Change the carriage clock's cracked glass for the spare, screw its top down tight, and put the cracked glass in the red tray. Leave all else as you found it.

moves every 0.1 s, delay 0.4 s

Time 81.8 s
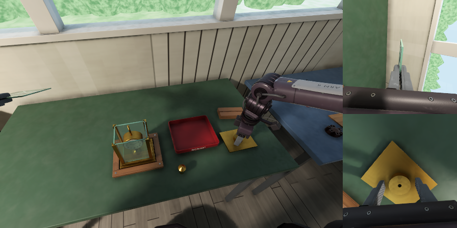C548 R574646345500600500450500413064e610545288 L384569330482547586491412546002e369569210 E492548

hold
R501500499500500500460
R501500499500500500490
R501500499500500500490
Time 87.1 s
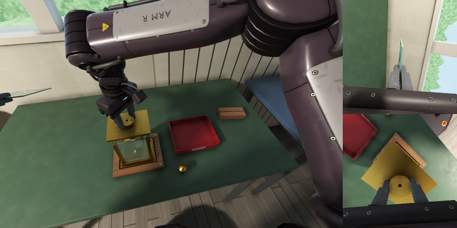C548 R462596328500600500450500414043e531510300 L385569330482547586491412546002e369569210 E492548

R500500499
R499502499
R500503499500501500500
R501503499
R502503498
R502503498
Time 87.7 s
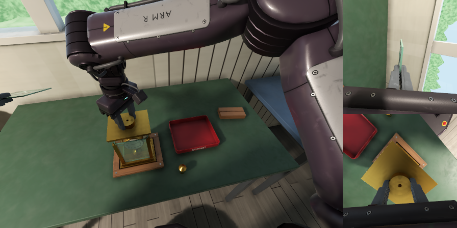C548 R462597329500600500450500414043e531510300 L385569330482547586491412546002e369569210 E492548

R501503499
R501504499
R502504499
R502503498
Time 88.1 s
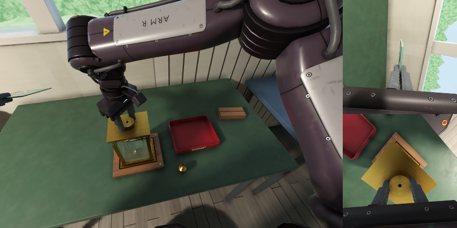C548 R461599329500600500449500414043e531511301 L385569330482547586491412546002e370569210 E492548

R501503499
R501503499
R501503498
R502503498
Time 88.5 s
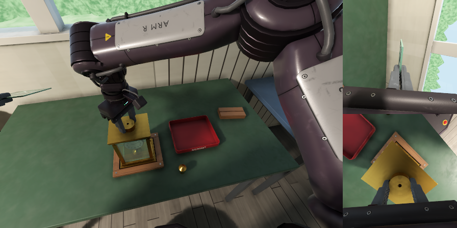C548 R462602329500600500449500414043e531513301 L385569330482547586491412546002e370569210 E492548

R502503499
R501503499
R501503499
R501503498
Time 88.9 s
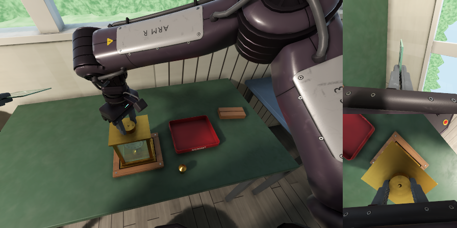C548 R461604328500600500449500414043e531514302 L385569330482547586491412546002e369569210 E492548

R502504498
hold
R502501498
hold
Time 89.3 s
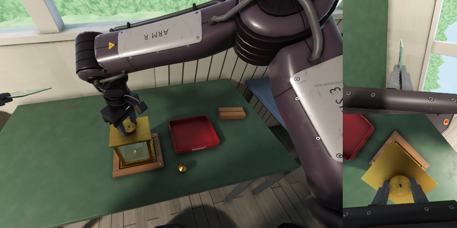C548 R461606329500600500449500414043e530515303 L385569330482547586491412546002e370569210 E492548

hold
R501498499500500500500
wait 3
R502499499500500500518
hold
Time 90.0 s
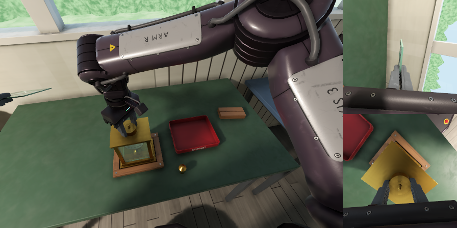C548 R461607329500600500449500414043e530515303 L385569330482547586491412546002e369569210 E492548

hold
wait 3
R501499499
R501496498
R501491498500499500500
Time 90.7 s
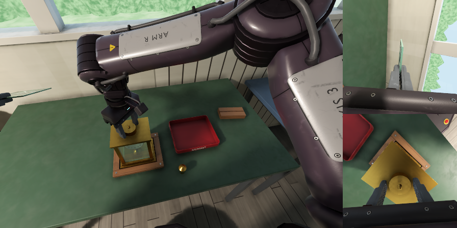C548 R461607329500600500449500414061e530515303 L385569330482547586491412546002e369569210 E492548

R501485498
R503481498500499500490
R507479497500497500500
R510481495500494500500
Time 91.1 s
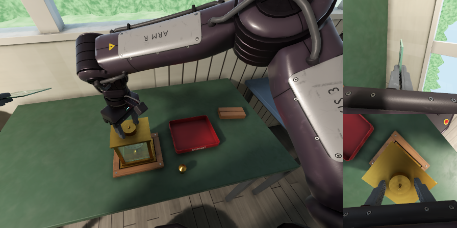C548 R461605329500600500449500414061e530514302 L385569330482547586491412546002e369569210 E492548

R513488494500488500500
R516495493500484500500
R518498493500483500500
R520499492500482500500
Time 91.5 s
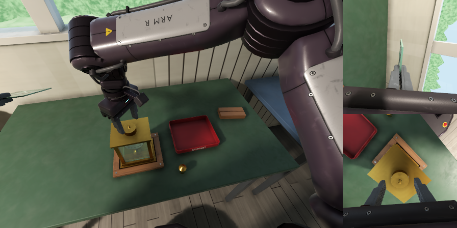C548 R463596328500600500454500411061e533509300 L385569330482547586491412546002e370569210 E492548

R520499491500482500500
R519499491500483500500
R519500492500483500500
R519500492500482500500
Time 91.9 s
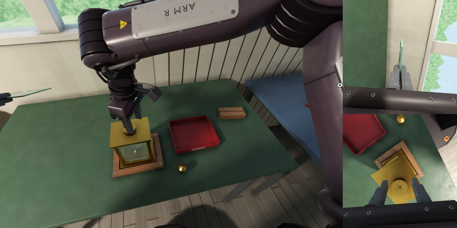C548 R470595325500600500478500402051e540506299 L385569330482547586491412546002e369569210 E492548

R519501492500482500500
R518502492500483500500
R517503492499483500500
R516504493499483500500
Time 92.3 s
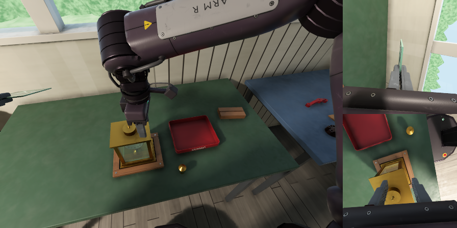C548 R478595321500600501505501400051e548503298 L385569330482547586491412546002e369569210 E492548

R516506493500483500500
R516508493500485500500
R517512492500490500500e510499499
R520519491500495500500
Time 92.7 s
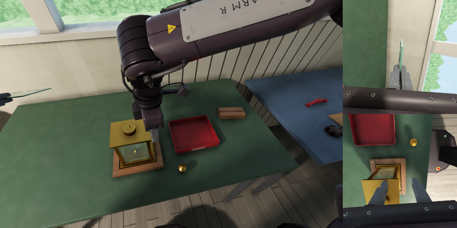C548 R485597318500600500532500405051e555501297 L385569330482547586491412546002e369569210 E492548

R523528490500498500500
R525538490
R523543490
R521544490
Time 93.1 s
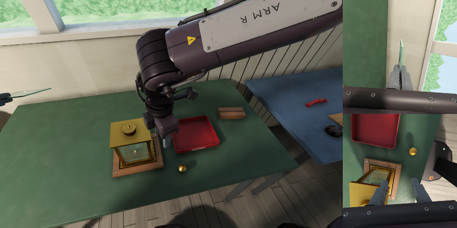C548 R493603315500600500547500412051e560501296 L385569330482547586491412546002e369569210 E492548

R519542491
R517536492e500517511
R512526494e499513508
R508515496e500508505
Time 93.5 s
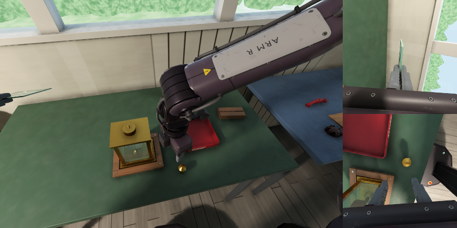C548 R502622311500600500547500412051e564509302 L384569330482547586491412546002e369569210 E492548

R504506498e500503502
R502501499
hold
hold
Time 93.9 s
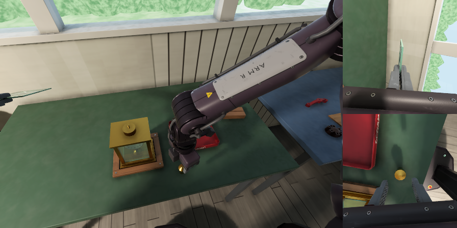C548 R508634308500600500547500412051e564515306 L384569330482547586491412546002e369569210 E492548

hold
hold
R500499500
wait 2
R501508499
R501517499e499517510
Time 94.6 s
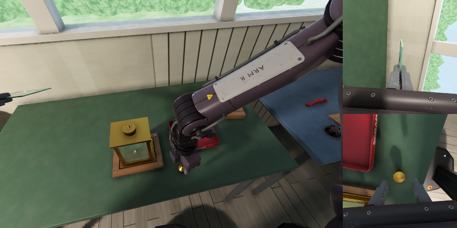C548 R508634309500600500547500412051e564515306 L384569330482547586491412546002e369569210 E492548

R501522500e501526513
R502523501
R502521500e499522509
R501517499e503522508
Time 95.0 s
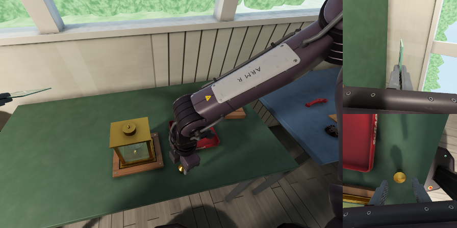C548 R508638309500600500547500412051e564519308 L384569330482547586491412546002e369569210 E492548

R501509499e503516505
Re500504501
hold
R501500498500500500460
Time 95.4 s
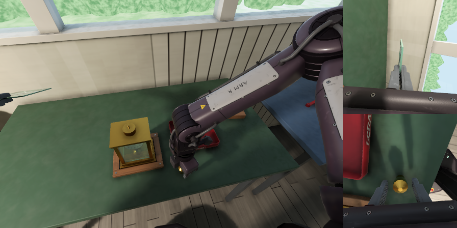C548 R508647309500600500547500412051e564529312 L384569330482547586491412546002e369569210 E492548

R500500499500500501460
R501500499500500501460
hold
R501499499
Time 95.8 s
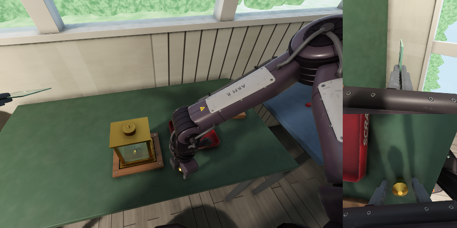C548 R508648309500600500547500412051e564530312 L384569330482547586491412546002e369569210 E492548

R501499500500500500460
R501499500500500500471
hold
hold
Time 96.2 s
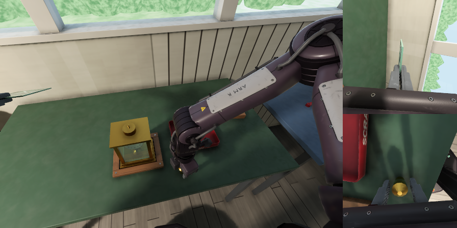C548 R508648309500600500547500412029e565530312 L384569330482547586491412546002e369569210 E492548

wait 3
R501490499
R500479499
R498466500501498500500
R496456501500495500500
R491451503500491500500
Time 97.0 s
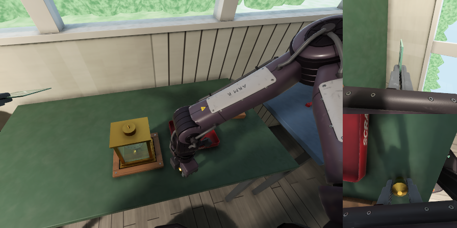C548 R508648309500600500547500412028e565529312 L384569330482547586491412546002e369569210 E492548

R487450505500486499500
R485450506500484499500
R483450507500484500500e493473484
R481453507500484500500e489475485
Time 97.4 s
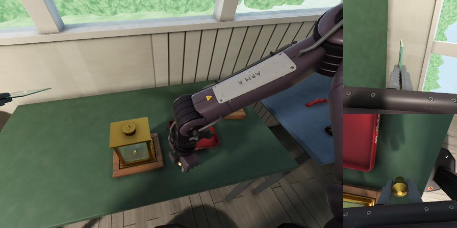C548 R506631310499600500552501415028e569518307 L384569330482547586491412546002e369569210 E492548

R479457508500484500500e484479487
R479467508500484500500
R480477508500485500500
R480485508500484500500
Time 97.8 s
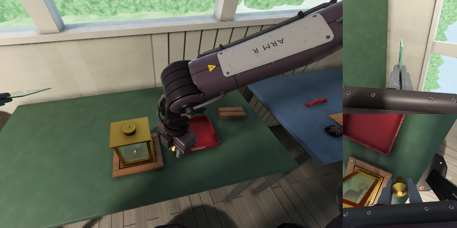C548 R499609313500600501571500430028e566507300 L384569330482547586491412546002e369569210 E492548

R480490508500483500500
R480493508500482500500
R478495508500482501500
R476497509500482501500
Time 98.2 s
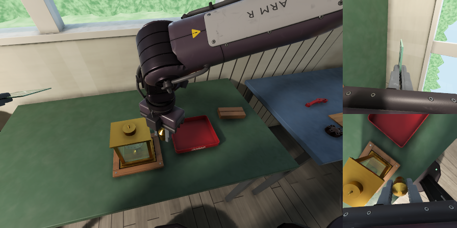C548 R489596317500600500586500449028e557501296 L385569330482547586491412546002e369569210 E492548

R476498510500482500500
R475499510501482500500
R475499510501482501500
R476499509500482501500
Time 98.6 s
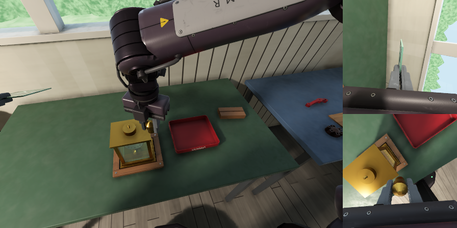C548 R479594321500600500597500474028e547500295 L385569330482547586491412546002e369569210 E492548

R478501508500482500500e469498486
R485505505501484500500e473494482
R494507502501486501500e483495486
R500505500500492501500e492498493
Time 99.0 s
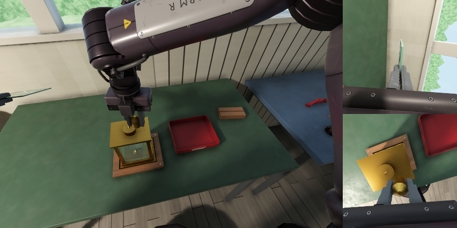C548 R468593326500600500600500502028e535501293 L385569330482547586491412546002e369569210 E492548

hold
hold
R501499499
hold
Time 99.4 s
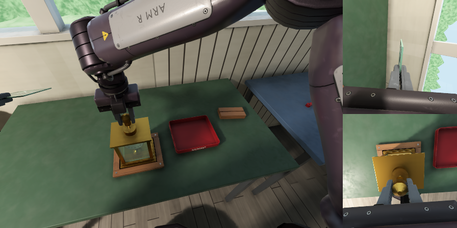C548 R462596329500600500597500525028e527498287 L385569330482547586491412546002e370569210 E492548

hold
hold
R502499498
hold
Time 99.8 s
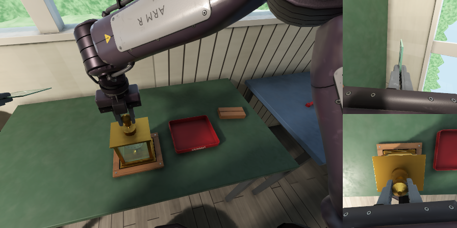C548 R462596329500600500597500526028e527498287 L385569330482547586491412546002e369569210 E492548

hold
R501499499
hold
hold
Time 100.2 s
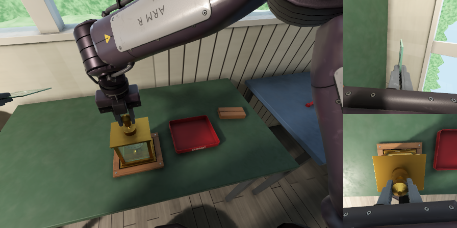C548 R462596328500600500597500526028e527498287 L385569330482547586491412546002e369569210 E492548

R501500499
R501502499
R501504499
R501504499
R501504499
R501505498
R501506498
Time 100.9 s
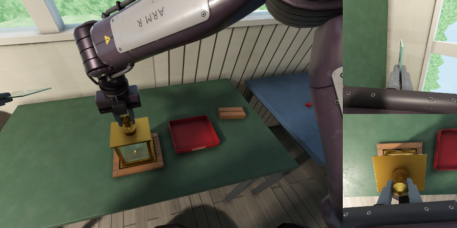C548 R461597328500600500597500526028e527499288 L385569330482547586491412546002e369569210 E492548

R501504498
hold
hold
R500500498500511500500
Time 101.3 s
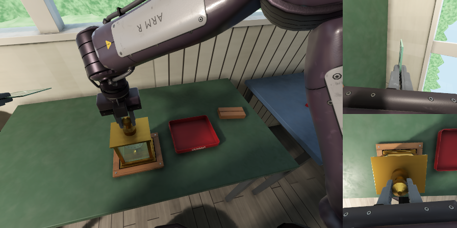C548 R462600328500600500597500526028e526500288 L385569330482547586491412546002e369569210 E492548

R500500498500524500500
R500500498500536500500
R500500498500547500500
R501500498500552500500
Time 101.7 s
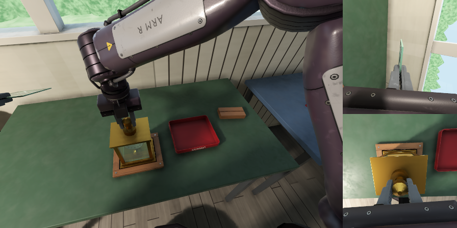C548 R462600329500600500598500519028e526500289 L385569330482547586491412546002e369569210 E492548

R501500498500553500500
R501500498500553500500
R501500498500553500500
R501500498500553500500
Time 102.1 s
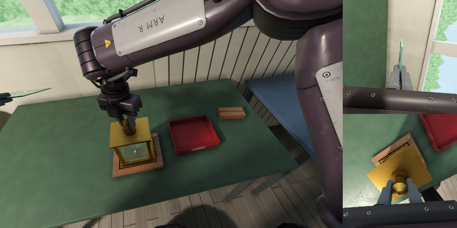C548 R461600329500600500589500455028e528504294 L385569330482547586491412546002e369569210 E492548

R501500497500553500500
R501500497500553500500
R501500497500553500500e500511507
R501500497500553500500e499507504
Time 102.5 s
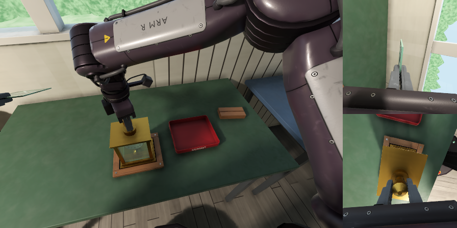C548 R461600329500600500530500405028e530509299 L385569330482547586491412546002e369569210 E492548

R501500497500553500500e498503502
R501500497500553500500e497501500
R501500497500553500500e498502500
R501500497500553500500e498502500
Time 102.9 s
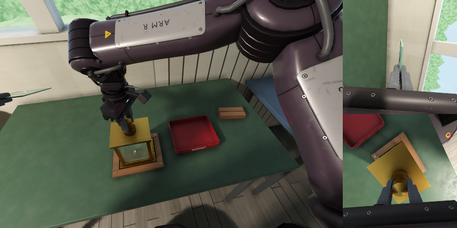C548 R461600328500600500452500412028e531513302 L385569330482547586491412546002e369569210 E492548

R501500497500552500500e497501499
R501500497500552500500e497503501
R501500497500553500500e497502501
R501501497500553500500e496500499
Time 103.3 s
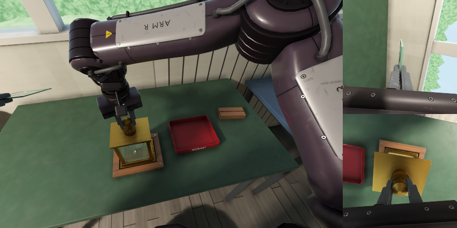C548 R461600329500600500403500474028e531514302 L385569330482547586491412546002e369569210 E492548

R500501497500553500500e497503500
R500501497500553500500e497503500
R500501497500553500500e496501499
R500501497500553500500e497501500
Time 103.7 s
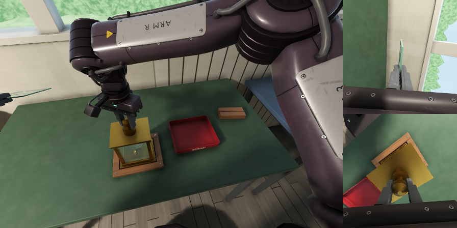C548 R461600329500600500414500551028e531514302 L385569330482547586491412546002e369569210 E492548

R500501497500553500500e497501500
R500501497500552500500e497502500
R500501497500552500500e497502500
R500501497500553500500e497502500
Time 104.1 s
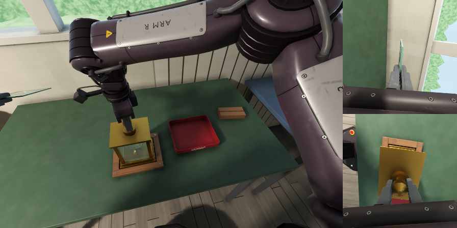C548 R461600329500600500478500597028e531513302 L385569330482547586491412546002e369569210 E492548

R500501497500553500500
R500501497500552500500e498506503
R500501498500551500500e498504502
R500501498500542500500
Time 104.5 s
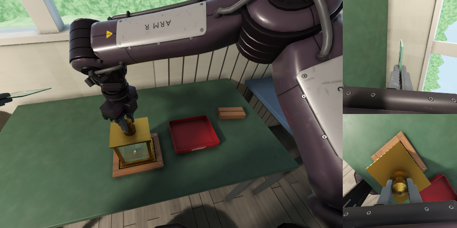C548 R461600329500600500554500584028e531513302 L385569330482547586491412546002e369569210 E492548

R500501498500530500510e499514507
R500501498500518500500e500518509
R500501498500509500500
Re499509504
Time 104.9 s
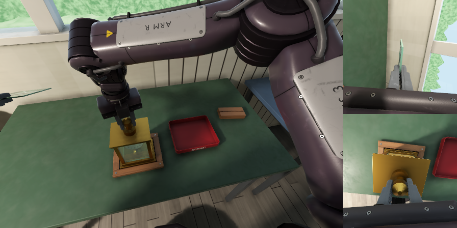C548 R461601329500600500596500527028e531516304 L385569330482547586491412546002e369569210 E492548

hold
hold
hold
R502499499
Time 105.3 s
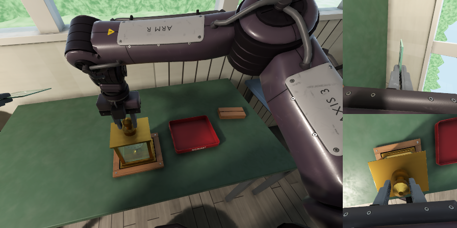C548 R461601328500600500600500509038e532521307 L385569330482547586491412546002e370569210 E492548

hold
hold
hold
hold
hold
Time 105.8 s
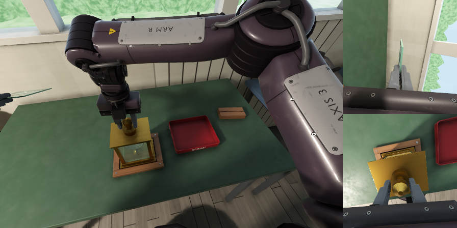C548 R462601328500600500600500509038e532522307 L385569330482547586491412546002e369569210 E492548

R502499499
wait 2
R501500499500484501500e497487492
R501500499500466501500e495477486
R502498499500455500500
R502498499500449500500e494486490
R502500499500447500500
R502500499500446500500
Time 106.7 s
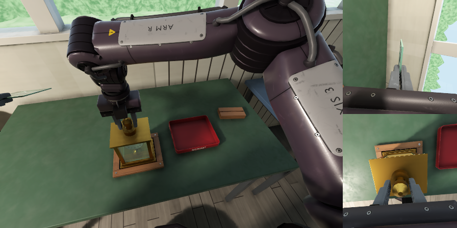C548 R461601328500600500594500534038e532516304 L385569330482547586491412546002e369569210 E492548

R501499499500446500500
R501499499500446500500
R501499499500446500500
R502499499500446501500e494488487
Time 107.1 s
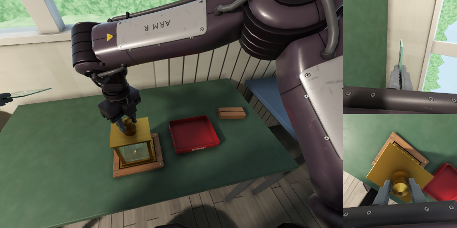C548 R462601328500600500541500591038e531510300 L385569330482547586491412546002e369569210 E492548

R502499499500446501500
R502499499500446500500
R501499499500446500500e494495492
R501499499501446501500e497500499
